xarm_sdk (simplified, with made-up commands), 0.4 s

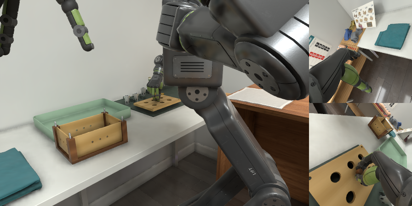R 244 -441 811, -1 0 -100, 18 98 0, 9, tips 15 33 124, 24 58 125, 6 57 124, -10 40 61, -21 39 55. L 201 479 1175, -1 0 -100, -94 -34 1, 96, tips 15 12 123, 21 -106 124, 4 -106 125, -13 -107 122, -28 -104 102. Base. Camera -26 768 1192, 22 -92 -31, -97 -22 -3
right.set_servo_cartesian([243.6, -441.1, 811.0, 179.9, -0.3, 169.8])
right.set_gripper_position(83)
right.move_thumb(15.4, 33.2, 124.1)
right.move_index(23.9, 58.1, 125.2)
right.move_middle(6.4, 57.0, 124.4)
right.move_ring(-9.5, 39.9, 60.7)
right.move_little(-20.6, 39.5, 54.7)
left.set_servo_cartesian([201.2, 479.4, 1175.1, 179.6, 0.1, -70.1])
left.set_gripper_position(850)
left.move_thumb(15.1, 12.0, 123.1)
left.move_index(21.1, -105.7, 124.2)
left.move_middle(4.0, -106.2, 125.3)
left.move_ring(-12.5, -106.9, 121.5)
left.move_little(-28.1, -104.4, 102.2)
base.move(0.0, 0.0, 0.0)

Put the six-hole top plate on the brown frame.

right.set_servo_cartesian([245.1, -437.7, 829.1, 179.9, -0.3, 169.8])
right.set_gripper_position(0)
right.move_thumb(16.9, 49.2, 118.6)
right.move_index(22.2, 49.7, 122.0)
right.move_middle(6.0, 50.1, 120.9)
right.move_ring(-9.5, 40.4, 57.8)
right.move_little(-21.0, 40.5, 52.0)
left.set_servo_cartesian([201.5, 479.1, 1175.2, 179.6, 0.0, -70.1])
base.move(0.0, 0.2, 0.0)
